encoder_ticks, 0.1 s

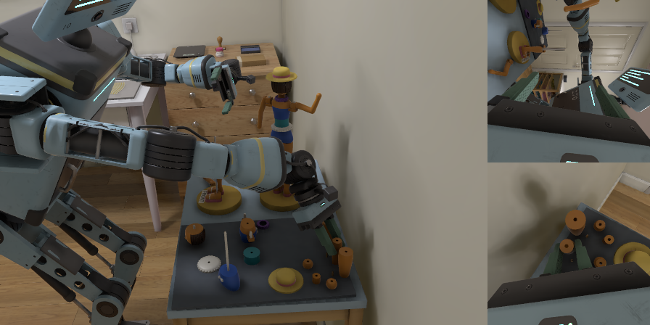R joints 115 15 -114 49 65 -63 90, 746 -260 57, 43 -37 -82, -66 -75 0, 24. L joints 53 61 -21 97 149 -81 -6, 442 271 243, -12 -99 -6, -22 -4 97, 110. Torso joints 351. Base. Camera 595 -1066 741, -6 87 -49, 100 4 -5
3360,2218,757,2604,2786,1335,3076,24,2654,2743,1803,3151,3745,1130,1985,110,351,0,0,2048

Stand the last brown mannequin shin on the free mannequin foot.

3380,2232,765,2633,2789,1315,3072,22,2654,2743,1804,3151,3745,1130,1985,110,351,0,0,2048
